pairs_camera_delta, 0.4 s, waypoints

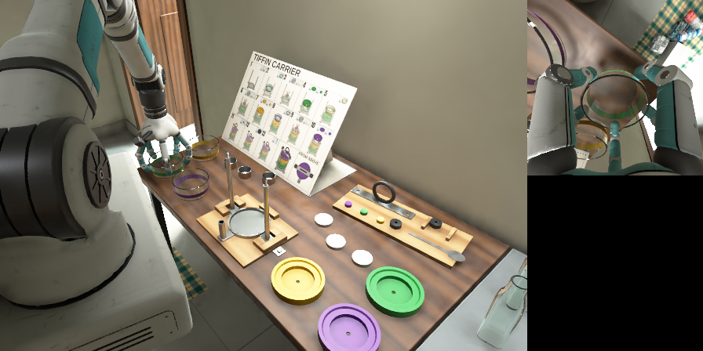R -284 -44 1100, 3 82 58, -31 -54 78, 97, tips 0 -55 147, 54 -17 147, 33 46 147, -34 46 147, -54 -17 147. Base. Camera 1384, -3 -82 -57

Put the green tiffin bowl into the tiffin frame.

position x=-1 y=-1 z=+0 grip=-21 thumb thumb_x=+0 thumb_y=+15 thumb_z=-3 index index_x=-21 index_y=+7 index_z=-4 middle middle_x=-12 middle_y=-18 middle_z=-4 ring ring_x=+13 ring_y=-17 ring_z=-4 little little_x=+19 little_y=+6 little_z=-3 | base forward=+0 left=+0 turn_left=+0.0
